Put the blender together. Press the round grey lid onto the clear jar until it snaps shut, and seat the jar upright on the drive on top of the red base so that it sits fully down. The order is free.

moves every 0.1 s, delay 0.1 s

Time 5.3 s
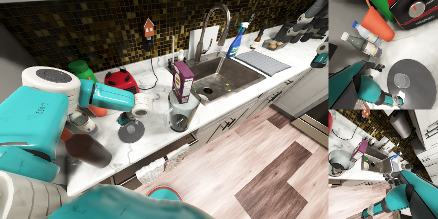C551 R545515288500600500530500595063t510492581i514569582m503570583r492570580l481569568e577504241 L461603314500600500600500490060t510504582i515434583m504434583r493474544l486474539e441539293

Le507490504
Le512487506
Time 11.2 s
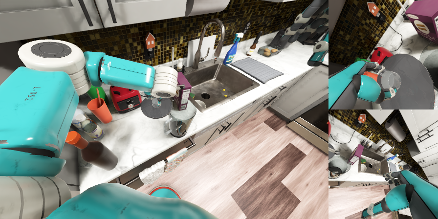C551 R545515289500600500530500595063t510492581i514569582m503570583r492570580l481569568e576510248 L493577323500600500549500413028t510488582i515450583m504450583r494472537l485472534e451528296

L538497503500519500500e526496503
L539500503501519500500
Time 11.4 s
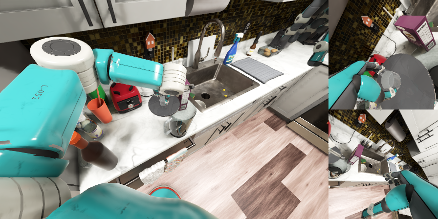C551 R545515289500600500530500595063t510492581i514569582m503570583r492570580l481569568e576510248 L501575324500600499537500407028t510488582i515450583m504450583r494472537l485472534e456527297

L537504502501518499500t500487498
L533509502500517499500t500488498i500506499m500507498
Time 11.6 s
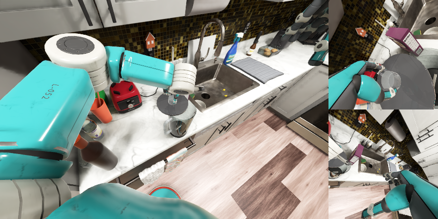C551 R545515289500600500530500595063t510492581i514569582m503570583r492570580l481569568e576509248 L510576324500600500523500403028t510488582i515450583m504450583r494472537l485472534e461527297

L525512502500514500500t500489498i500505499
L515513501500510500500t500486497m500507498
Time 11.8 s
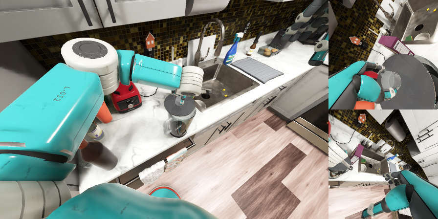C551 R545515289500600500530500595063t510492581i514569582m503570583r492570580l481569568e576509248 L516578325500600500511500401029t510489582i516450583m504451583r494472537l485472534e466528297

L506510500500506500500t501488498
L501505499t501489498m500506498
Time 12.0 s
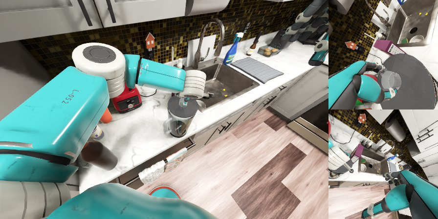C551 R545515289500600500530500595063t510492581i514569582m503570583r492570580l481569568e576509248 L519581325500600500505500400029t510489582i516450583m504451583r494472537l485472534e469530297

hold
hold
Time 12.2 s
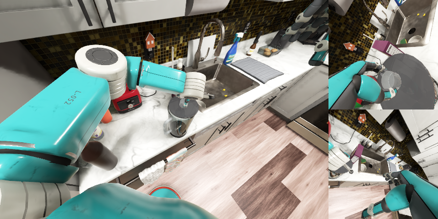C551 R545515289500600500530500595063t510492581i514569582m503570583r492570580l481569568e576509248 L520582326500600500504500400029t510489582i516450583m504451582r494472537l485472534e469531297

hold
hold
L497499498
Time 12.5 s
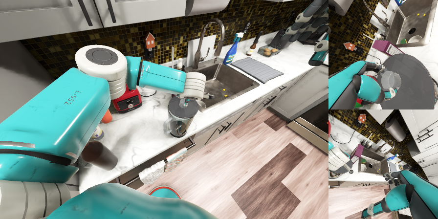C551 R545515289500600500530500595063t510492581i514569582m503570583r492570580l481569568e576509248 L520582326500600500504500400029t510489582i516450583m504451582r494472537l485472534e469531297

hold
hold
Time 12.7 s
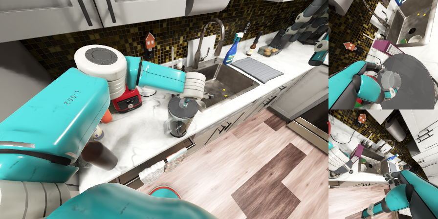C551 R545515289500600500530500595063t510492581i514569582m503570583r492570580l481569568e576509248 L519582325500600500504500400029t510489582i516450583m504451582r494472537l485472534e469531297

hold
L498504499
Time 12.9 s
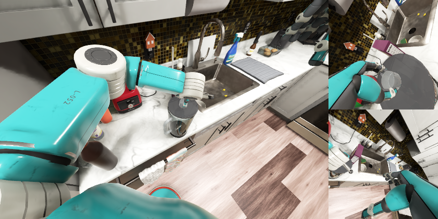C551 R545515289500600500530500595063t510492581i514569582m503570583r492570580l481569568e576509248 L519582325500600500504500400029t510489582i516450583m504451582r494472537l485472534e469531297

L497508500
L497510499
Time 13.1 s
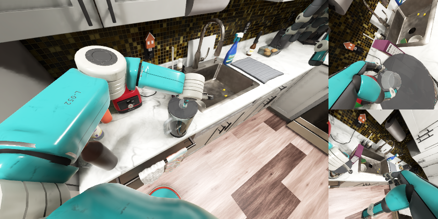C551 R545515289500600500530500595063t510492581i514569582m503570583r492570580l481569568e576509248 L519583326500600500504500400029t510489582i516450583m504451582r494472537l485472534e469531297

L498510499
L499509499
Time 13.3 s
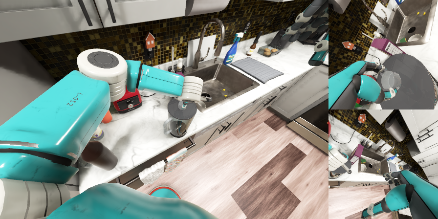C551 R545515289500600500530500595063t510492581i514569582m503570583r492570580l481569568e576509248 L519585326500600500504500400029t510489582i516450583m504451582r494472537l485472534e469533297

L499509498t501487498
Lt501486498m500507499
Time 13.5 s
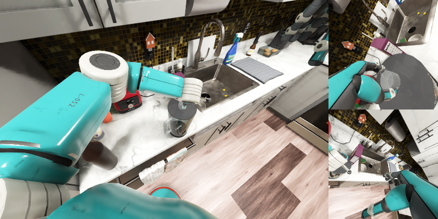C551 R545515289500600500530500595063t510492581i514569582m503570583r492570580l481569568e576510248 L519586326500600500504500400029t510489582i516450582m504451582r494472537l485472534e469534298

L499506499t501485497i499506499
Li499507499m500508499
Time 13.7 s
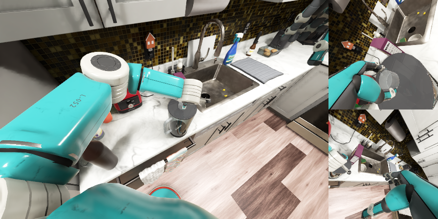C551 R545515289500600500530500595063t510492581i514569582m503570583r492570580l481569568e576510249 L519586326500600500504500400029t510489582i516450582m504451581r494472537l485472534e470534298

Lt502485497
hold
L498506499
L498509499
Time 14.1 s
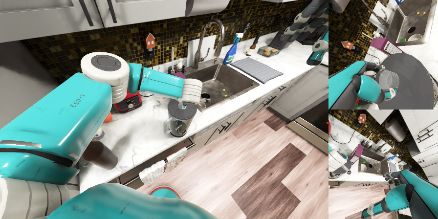C551 R545515289500600500530500595063t510492581i514569582m503570583r492570580l481569568e576510249 L519587326500600500504500400028t510489582i516450582m504451582r494472537l485472534e470534298

L499510499
L499509499
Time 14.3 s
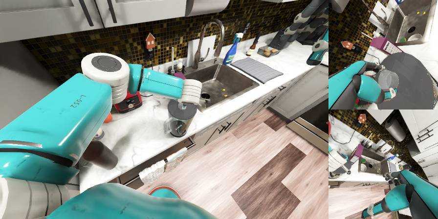C551 R545515289500600500530500595063t510492581i514569582m503570583r492570580l481569568e576510249 L519587327500600500504500400028t511489582i516451582m504451581r494472537l485472534e470535298

L498508498
hold
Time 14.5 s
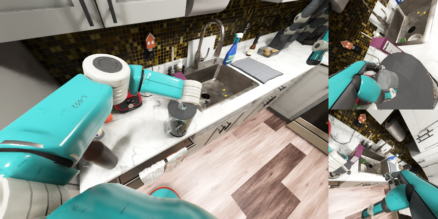C551 R545515289500600500530500595063t510492581i514569582m503570583r492570580l481569568e576510249 L519588327500600500504500400028t511489582i516451582m504452581r494472537l485472534e470535298

L499504498
L499498498
L499496498
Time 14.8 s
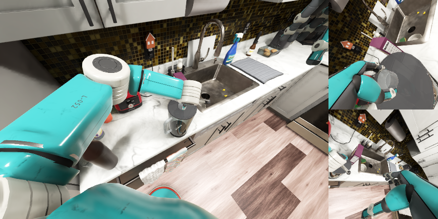C551 R545515289500600500530500595063t510492581i514569582m503570583r492570580l481569568e576510249 L519588327500600500504500400028t511489582i516451582m504451581r494472537l485472534e470535298

hold
hold
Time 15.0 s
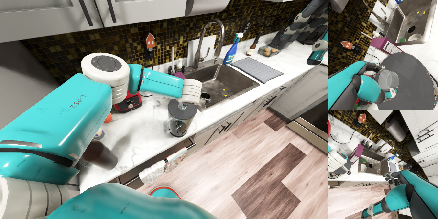C551 R545515289500600500530500595063t510492581i514569582m503570583r492570580l481569568e576510248 L519587326500600500504500400029t511489582i516451582m504451582r494472537l485472534e469535297

Lt500488498i499504499m500505499
hold
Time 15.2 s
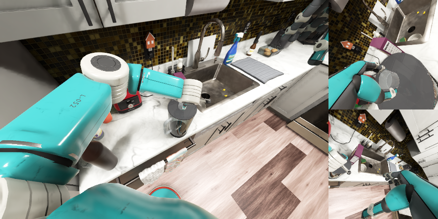C551 R545515289500600500530500595063t510492581i514569582m503570583r492570580l481569568e576509248 L519587326500600500504500400029t511489582i516451583m504451582r494472537l485472534e469534297

hold
L499497498t500490499i500504500
Lt500493499i500503500m500504499r500500501
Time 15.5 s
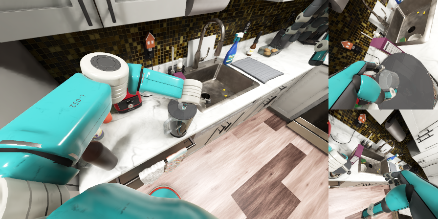C551 R545515289500600500530500595063t510492581i514569582m503570583r492570580l481569568e576509248 L519587326500600500504500400029t511489582i516450582m504451582r494472537l485472534e469534297

L499497499t499494499i500503500l501501501
Lr500500502
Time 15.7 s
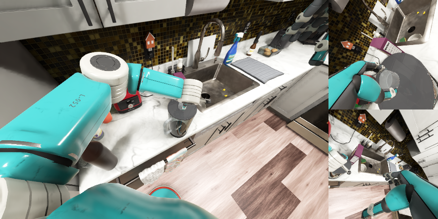C551 R545515289500600500530500595063t510492581i514569582m503570583r492570580l481569568e576509248 L519587325500600500504500400029t511489582i516450583m504451583r494472537l485472534e469534297

Lt500494499m500503499l501501502
Lt500495499i499502499r500501502
Li499501500
